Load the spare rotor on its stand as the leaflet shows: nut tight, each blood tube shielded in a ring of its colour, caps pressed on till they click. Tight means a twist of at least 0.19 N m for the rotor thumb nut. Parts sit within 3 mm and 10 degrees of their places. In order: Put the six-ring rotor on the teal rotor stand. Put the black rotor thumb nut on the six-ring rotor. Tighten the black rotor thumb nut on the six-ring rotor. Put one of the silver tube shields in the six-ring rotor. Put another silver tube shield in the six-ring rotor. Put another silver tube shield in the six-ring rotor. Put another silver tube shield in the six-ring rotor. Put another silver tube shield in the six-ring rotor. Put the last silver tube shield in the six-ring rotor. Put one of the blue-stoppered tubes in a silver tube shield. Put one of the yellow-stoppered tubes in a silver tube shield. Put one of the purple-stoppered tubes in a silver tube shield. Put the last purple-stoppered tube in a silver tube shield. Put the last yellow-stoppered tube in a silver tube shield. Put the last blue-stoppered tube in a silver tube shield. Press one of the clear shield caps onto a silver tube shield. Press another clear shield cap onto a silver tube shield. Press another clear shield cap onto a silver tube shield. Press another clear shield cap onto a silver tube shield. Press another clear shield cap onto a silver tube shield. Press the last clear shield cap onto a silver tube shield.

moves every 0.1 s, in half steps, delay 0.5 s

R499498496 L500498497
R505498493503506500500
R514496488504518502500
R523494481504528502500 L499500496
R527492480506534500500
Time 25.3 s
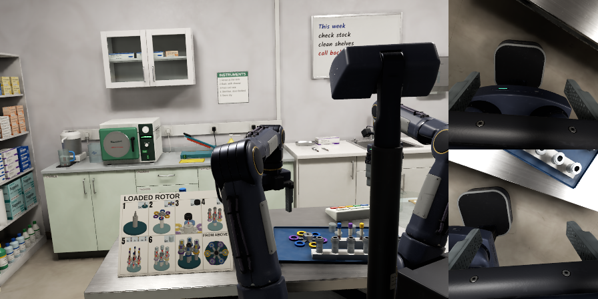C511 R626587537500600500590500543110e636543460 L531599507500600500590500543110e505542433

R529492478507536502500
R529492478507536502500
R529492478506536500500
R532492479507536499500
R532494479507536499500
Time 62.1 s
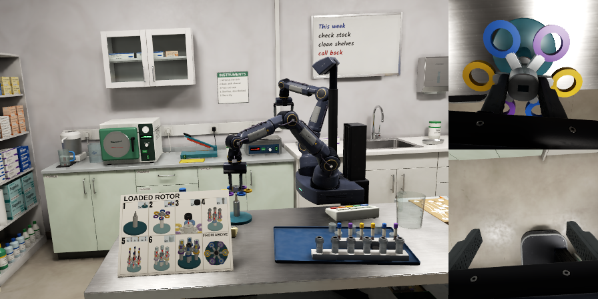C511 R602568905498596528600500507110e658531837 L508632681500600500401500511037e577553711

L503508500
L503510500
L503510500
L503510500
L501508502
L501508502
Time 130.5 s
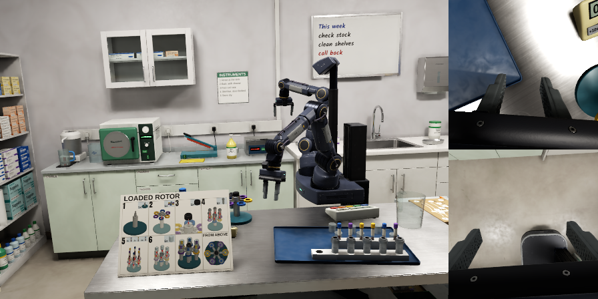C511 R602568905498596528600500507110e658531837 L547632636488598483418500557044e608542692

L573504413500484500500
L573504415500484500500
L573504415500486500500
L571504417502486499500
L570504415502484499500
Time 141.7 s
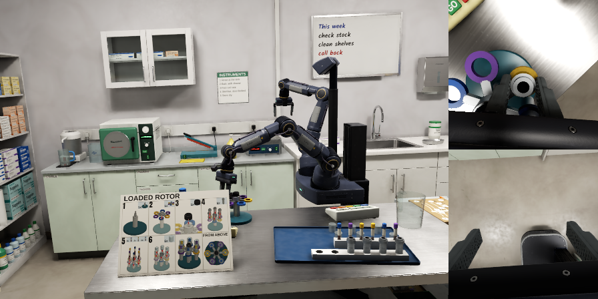C511 R602568906498596528600500507110e658531837 L493644682487598489437500578033e573560705

L518430487500498500500
L535434470500494500508
L557458450500490500500
L572484434500486500500
L580498427500486500500
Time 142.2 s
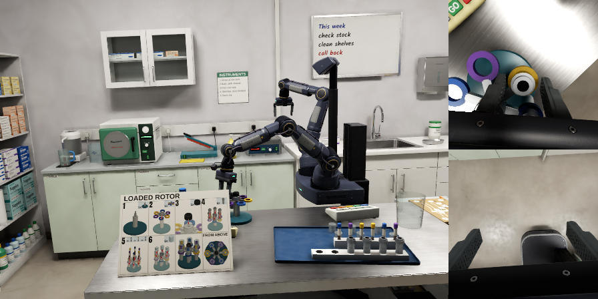C511 R602568905498596528600500507110e658531837 L493642682487598489437500578044e574560705

L584502426500486500500
L583504428502486499500
L582504426500486500500
L583504425500484500500
L583504428500486500500
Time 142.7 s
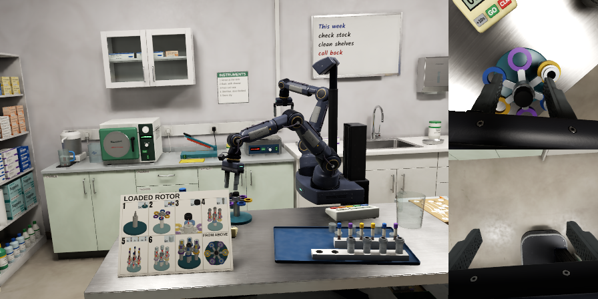C511 R602568906498596528600500507110e658531837 L504629672487598488432500573052e584551702

L583504428500486500500
L584504426500484500500
L583504428500484500500
L582504426500486500500
L583504425500486500500
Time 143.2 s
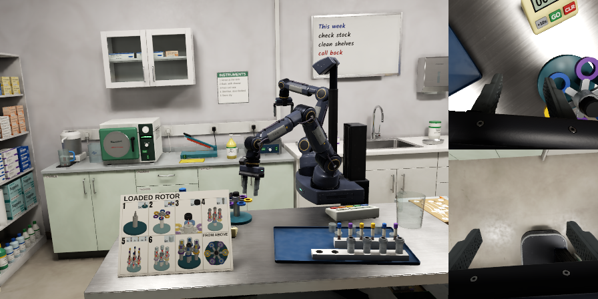C511 R602568905498596528600500507110e658531837 L526631651489598486422500563052e597546695

L583504428500486500500
L581502429499486498500
L584502426499486498500
L583504428500486500500
L582506426500486500500
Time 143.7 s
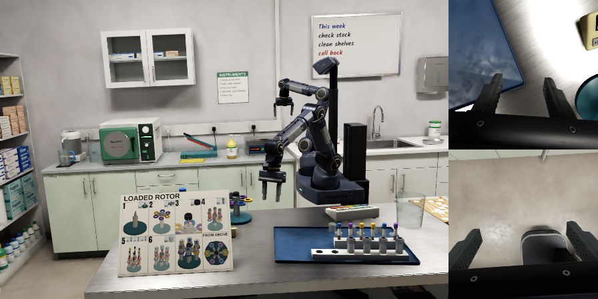C511 R602568905498596528600500507110e658531837 L545632633490598485415500553052e605544690

L580506427500484500500
L583504428500484500500
L583502428498486501500
L583504428498486501500
L581504429499486498500
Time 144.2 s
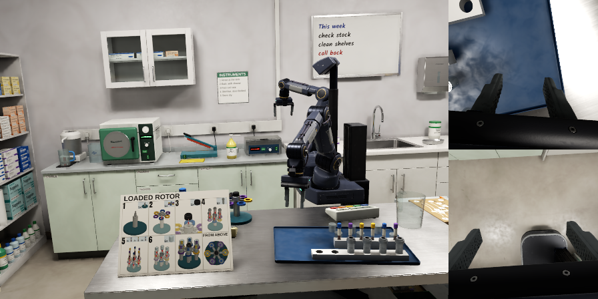C511 R602568905498596528600500507110e658531837 L567633613493598484409500541052e610547683

L583504428499486498500
L577504430500486500500
L572510437500486500500
L557520452498490501500
L537526469497494500500
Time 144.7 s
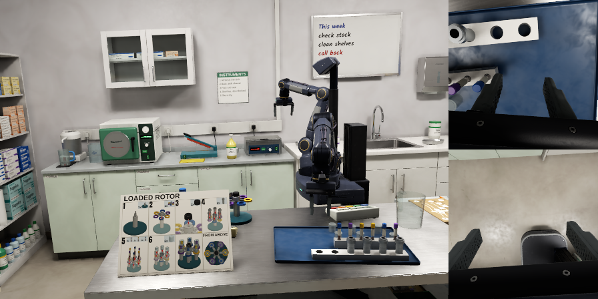C511 R602568905498596528600500507110e658531837 L591635591495598484404499527052e613555673

L517528486
L505522496
hold
hold
hold
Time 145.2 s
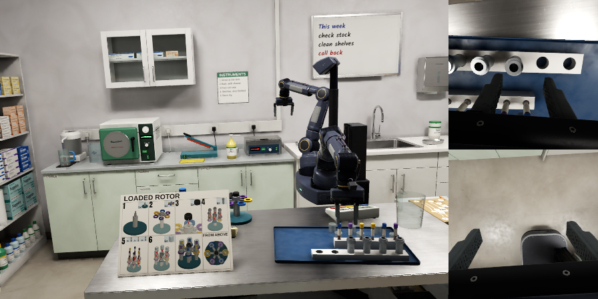C511 R602568905498596528600500507110e658531837 L610638573497599483401500516052e619570660

hold
hold
L500498506
hold
L500496503
hold
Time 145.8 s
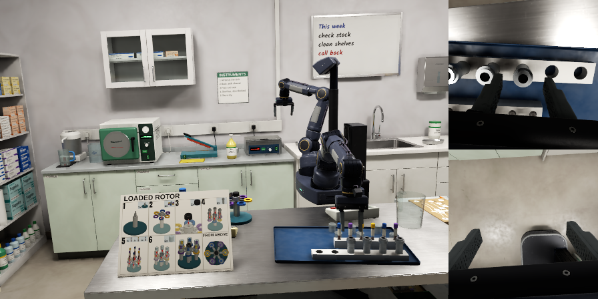C511 R602568905498596528600500507110e658531837 L613643571497598483401500515052e619573658

hold
L500512503
L500526503
L500536503
L503538503
L503532503
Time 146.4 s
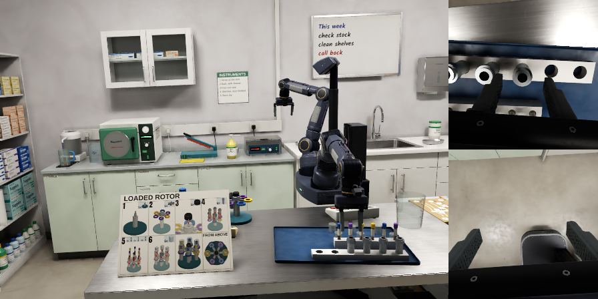C511 R602568905498596528600500507110e658531837 L612643571498598483401500515052e619572658

L501520502500498500500
L500510503
hold
hold
L501496502500500500475
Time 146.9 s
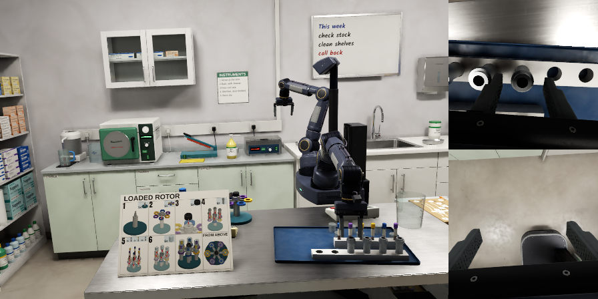C511 R602568905498596528600500507110e658531837 L613650571498598483401500515052e619574658

hold
hold
hold
hold
hold
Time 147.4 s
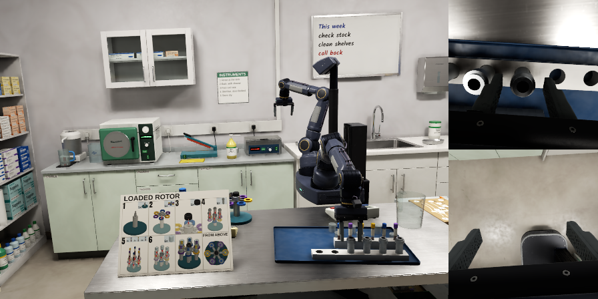C511 R602568905498596528600500507110e658531837 L613654571498598483401500514052e618576657

hold
L500498503500500500495
hold
hold
L501478502
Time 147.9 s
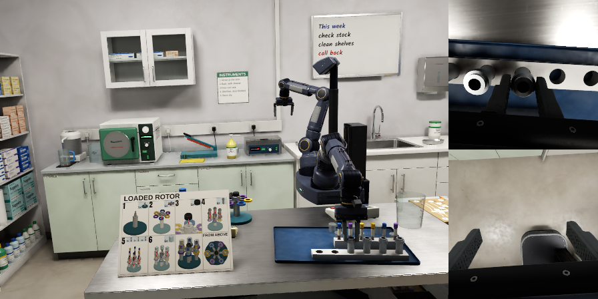C511 R602568905498596528600500507110e658531837 L613653571498598483401500514031e618576657

L500452503
L495426509500502500500
L485414523500504500500
L465428545500508500500
L447450568500512500500
L435470584500516500500
L431482589500516500500
L430486590500516500500
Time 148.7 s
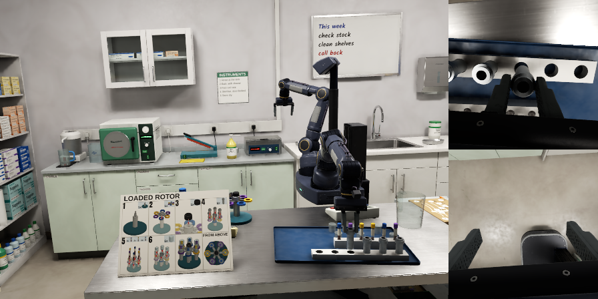C511 R602568905498596528600500507110e658531837 L612642572498598483401500515031e619572659

L430486588501516502500
L428486589501516502500
L431488589502516499500
L431488589502516499500
L428486589500516500500
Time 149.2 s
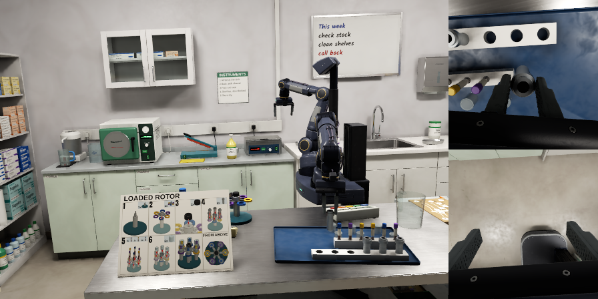C511 R602568905498596528600500507110e658531837 L596633592496598483404500527031e616553673

L430486590501516502500
L430488590501516502500
L432488586500516500500
L428488589500516500500
L428486592500516500500
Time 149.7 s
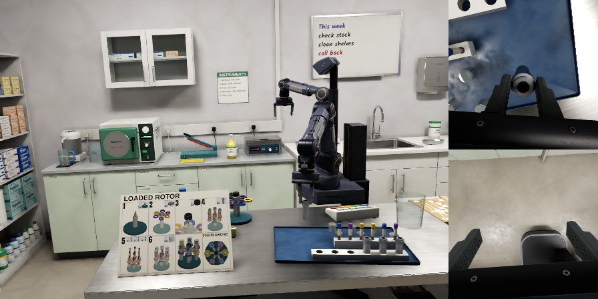C511 R602568905498596528600500507110e658531837 L577630616493598484409500541031e616542687

L431488589500516500500
L430488588500516500500
L430488588503516500500
L430488590503516500500
L433488588500516500500
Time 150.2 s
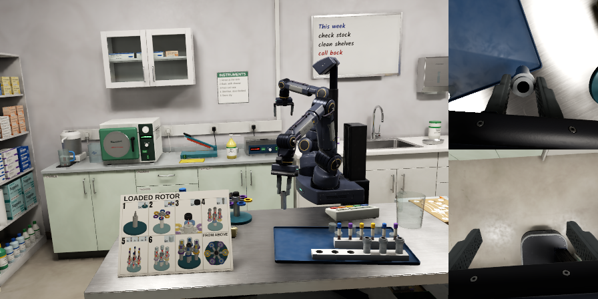C511 R602568905498596528600500507110e658531837 L560627637491598485415500553031e618537695

L433488588500516500500
L432486586501516502500
L430488588501516502500
L433490585500516500500
L446502569500514500500
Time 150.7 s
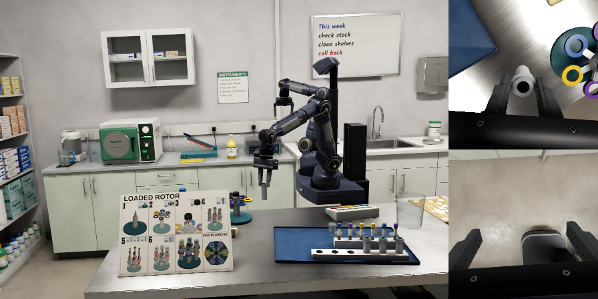C511 R602568905498596528600500507110e658531837 L539624664489599487425500566031e614537698

L462514551498510501500
L478522529
L492524512501502502500
L501516502
hold
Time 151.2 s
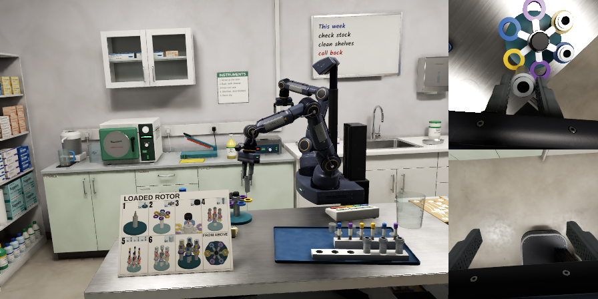C511 R602568905498596528600500507110e658531837 L522621685487599489434500575031e603539703

hold
L503498500
hold
hold
hold
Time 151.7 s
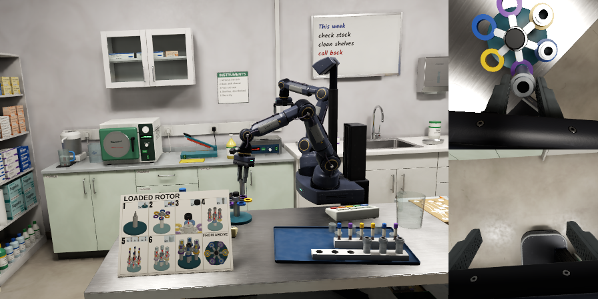C511 R602568905498596528600500507110e658531837 L516626692486598489438500579031e597541704

L504500499
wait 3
L502506499
L499514498
L500520500e491506492
L502524499
L503536500
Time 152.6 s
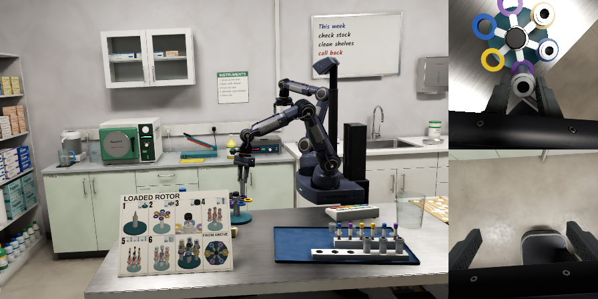C511 R602568905498596528600500507110e658531837 L517627692486598489438500579031e598541704

L503548500
L503550500
L502544499
L503532500
L503520500
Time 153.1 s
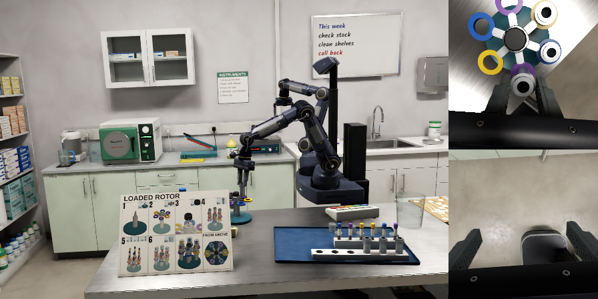C511 R602568905498596528600500507110e658531837 L516632692486599490438500579031e596542703

L503508500
L503502500
hold
hold
L503498500
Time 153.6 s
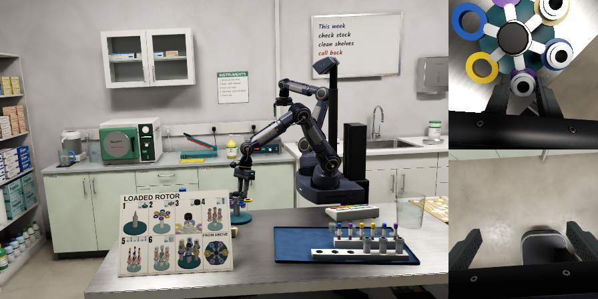C511 R602568905498596528600500507110e658531837 L516643692486599489438500579031e591545703

hold
hold
hold
L502498499500500500513
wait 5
L501492502
L501474502
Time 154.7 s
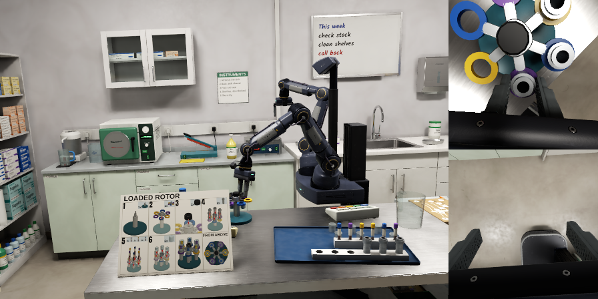C511 R602568906498596528600500507110e658531837 L516644692486599489438500579031e591545703

L506452498
L515432487500498500500
L530434470500494500508
L550456448500488500500
L567480431500486500500
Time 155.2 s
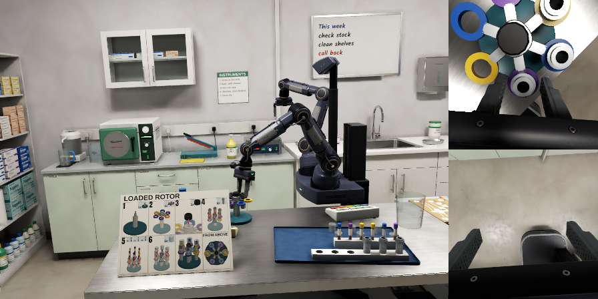C511 R602568905498596528600500507110e658531837 L516644692486599489438500579044e591545703

L575496421500484500500
L577502417500484500500
L575504418500484500500
L580504417499482498500
L580504417499482498500
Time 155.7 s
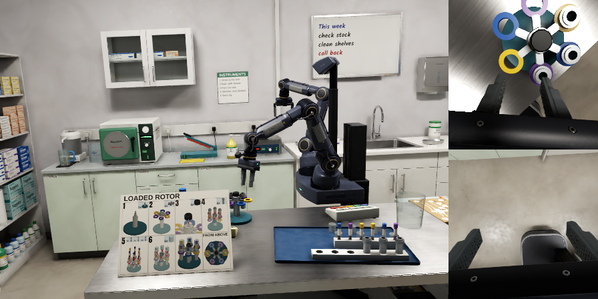C511 R602568906498596527600500507110e658531837 L524630684487598489434500575048e601540702

L576506420500484500500
L575504418500484500500
L575504418500484500500
L578504419500484500500
L576504420500484500500
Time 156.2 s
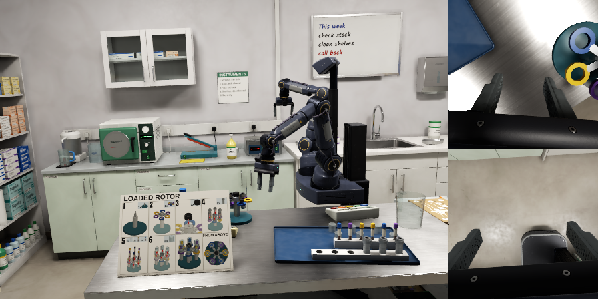C511 R602568905498596528600500507110e658531837 L544630661489598486423500564052e613537698

L575504421499484498500
L576504420499484498500
L576506420500482500500
L575506421500484500500
L578504416498484501500
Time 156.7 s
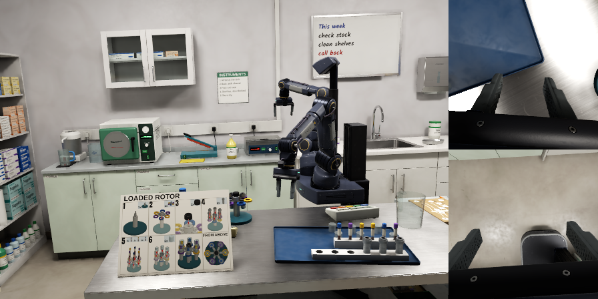C511 R602568905498596528600500507110e658531837 L564632639491599486414500551052e619537695

L577504417498484501500
L578504419499482498500
L575504421499482498500
L578504419500482500500
L575504421498484501500
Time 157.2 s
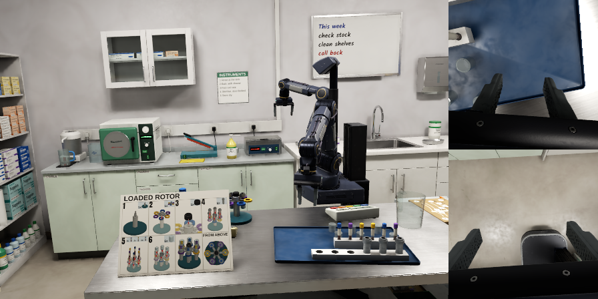C511 R602568905498596528600500507110e658531837 L584634617493599485407500538052e619540689

L575504421497484500500
L576504420499484498500
L573504423500484500500
L569508429500486500500
L555518444498488501500
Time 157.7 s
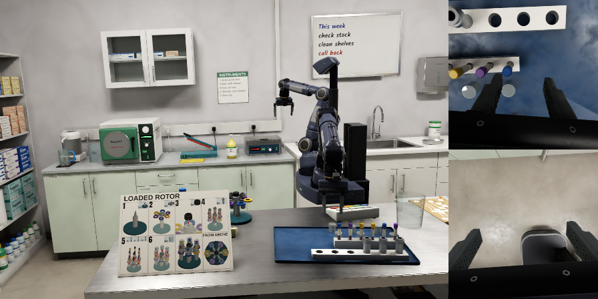C511 R602568905498596528600500507110e658531837 L604635594496599484402500522052e618548678

L539526459497492500500
L520528480497496500500
L508522494
hold
hold
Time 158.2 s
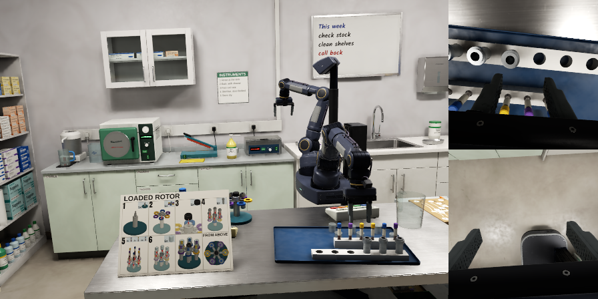C511 R602568905498596528600500507110e658531837 L623637574499599484400500508052e622565662

hold
hold
hold
L498498504
hold
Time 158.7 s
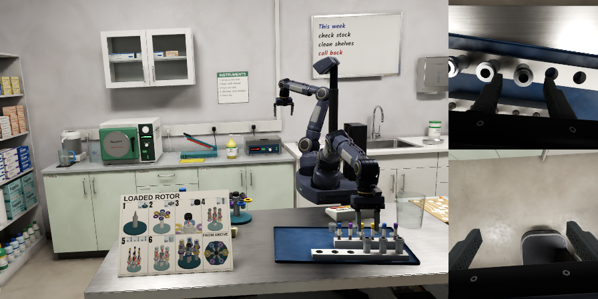C511 R602568905498596528600500507110e658531837 L627643569499598482400500505052e624573657

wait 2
L500510503
L500524503
L500536503
L501538502
L501532502
L498520501500500500500
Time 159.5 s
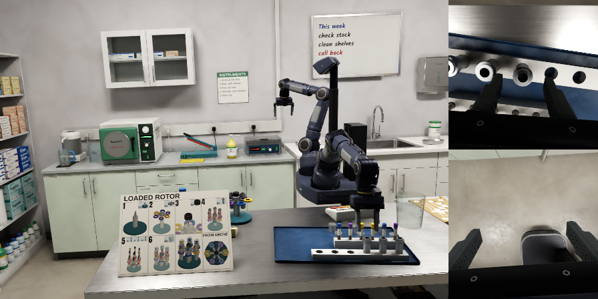C511 R602568905498596528600500507110e658531837 L627643569499598482400500505052e624573657

L500510503
hold
hold
L500498503500500500475
hold
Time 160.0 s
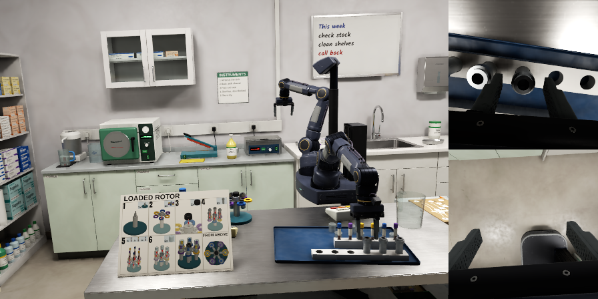C511 R602568905498596528600500507110e658531837 L627651569499598482400500505052e624576656

hold
hold
hold
hold
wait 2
L501498502500500500495
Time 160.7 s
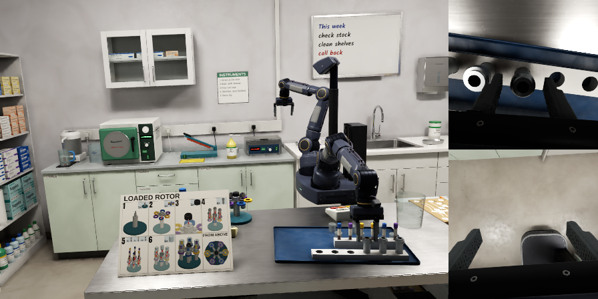C511 R602568905498596528600500507110e658531837 L627653569499598483400500505050e624576656

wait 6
L500476503
L500452503
L491426508
L478416514500502500500
L451428526500508500500
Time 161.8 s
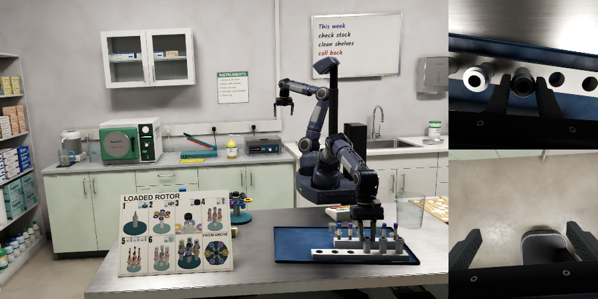C511 R602568905498596528600500507110e658531837 L627653569499599483400500505031e624577655

L428452539500512500500
L409472548500512500500
L402482551500514500500
L400486552500514500500
L403486553500514500500
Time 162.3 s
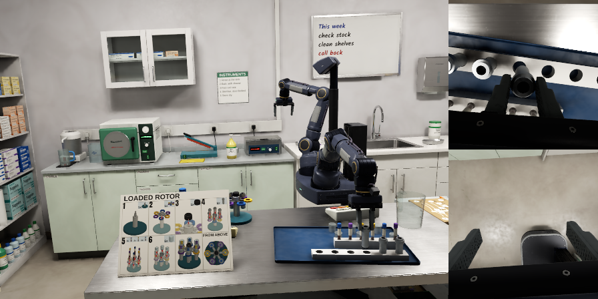C511 R602568905498596528600500507110e658531837 L625640571499598483400500506031e623571658

L402488554500514500500
L400488552500516500500
L403488555501516502500
L403488558501514502500
L405486561500514500500
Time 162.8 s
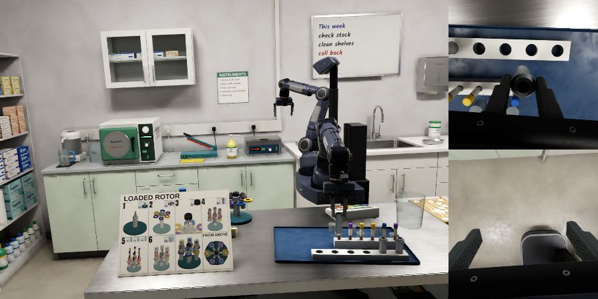C511 R602568905498596528600500507110e658531837 L602632582497598483402500518031e615559669

L407486563500514500500
L411488565500514500500
L410488568500516500500
L413488571501516502500
L416488571501514502500
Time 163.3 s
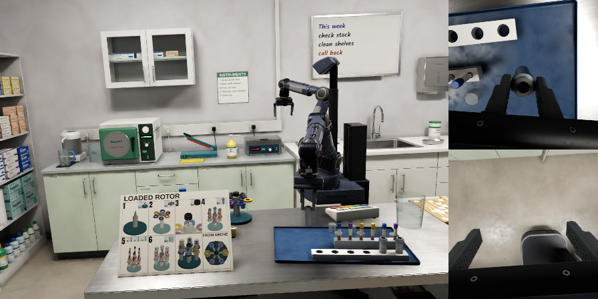C511 R602568905498596528600500507110e658531837 L575630597494598483405500531031e607553677

L417488575500514500500
L419488578500514500500
L422488578500514500500
L424488580500514500500
L425488582501516502500
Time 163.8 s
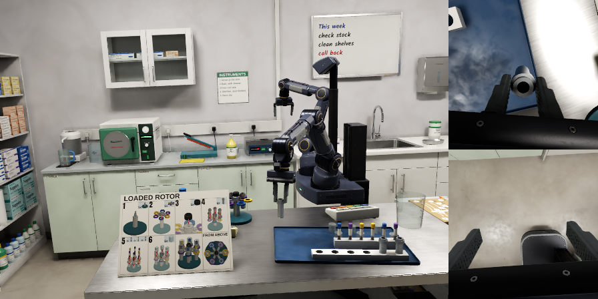C511 R602568905498596528600500507110e658531837 L553627613493598484410500543031e601550685

L426488583501516502500
L427488585500514500500
L429488583500514500500
L430488582500514500500
L434490577500514500500
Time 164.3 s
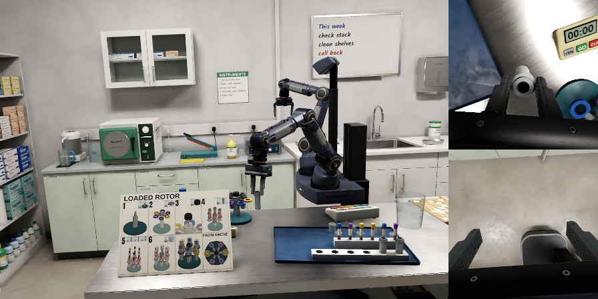C511 R602568905498596528600500507110e658531837 L531624633491598485416500554031e594549692

L443500566500512500500
L459514548500508503500
L478524526500504503500
L492526512
L500516503
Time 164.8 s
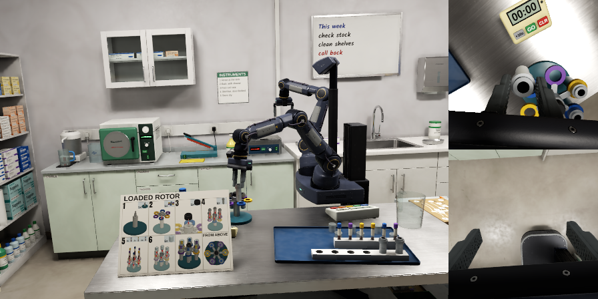C511 R602568905498596528600500507110e658531837 L509622658489599487425500566031e585551699

hold
hold
hold
hold
hold
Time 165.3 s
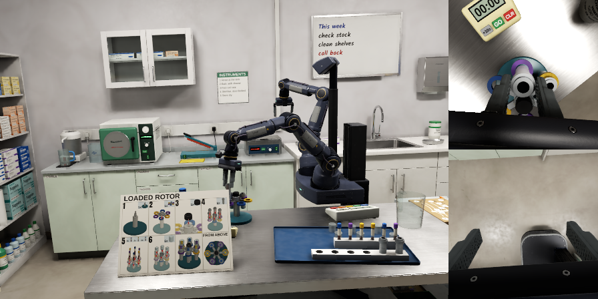C511 R602568905498596528600500507110e658531837 L499626669487598487430500571031e579555703

L504498499
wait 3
L501506502
L501514502
L503520500
L503524500
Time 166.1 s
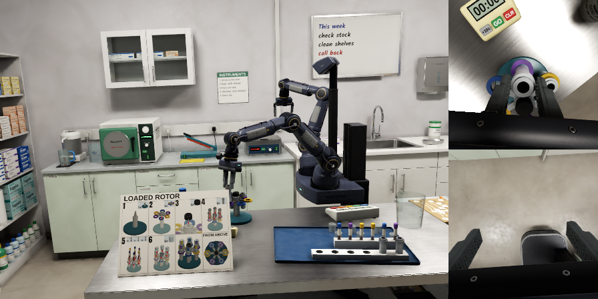C511 R602568905498596528600500507110e658531837 L499627669487598488430500571031e579555703

L503536500
L503548500
L503552500
L503544500
L503532500
L501520502
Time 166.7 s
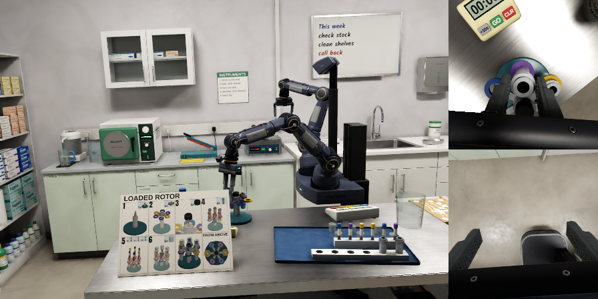C511 R602568905498596528600500507110e658531837 L499630669487598488430500571031e578556703

L501510502
hold
hold
L503500500502500499513
hold
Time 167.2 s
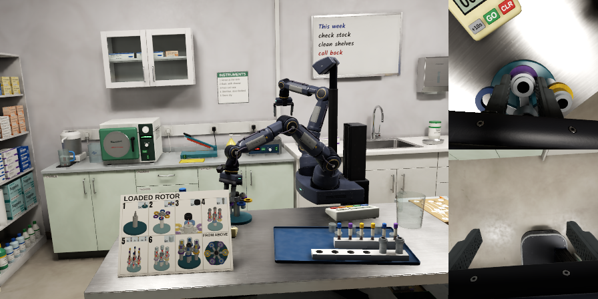C511 R602568905498596528600500507110e658531837 L499643669487598488430500571031e576559702

hold
hold
L502486499
L502468499
L507446496
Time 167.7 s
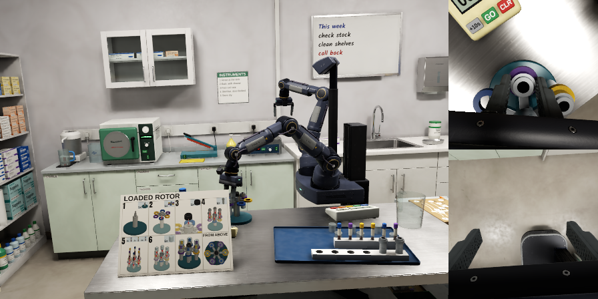C511 R602568905498596528600500507110e658531837 L499644669487598488430500571031e575560702

L518430490498498501500
L538434476498494501500
L563460460500490500500
L583482443502486499500
L588498439502486499500
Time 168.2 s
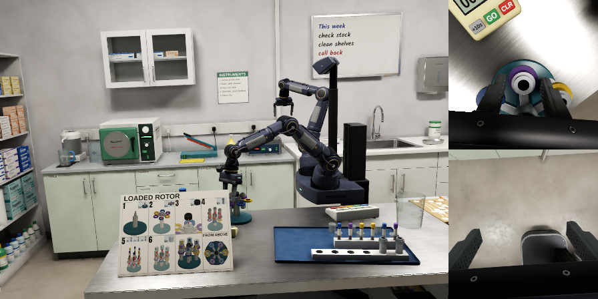C511 R602568905498596528600500507110e658531837 L499642669488599488429500571044e576559702

L591502437500486500500
L592504438499484498500
L592504438499484498500
L590504440500486500500
L595502436500486500500
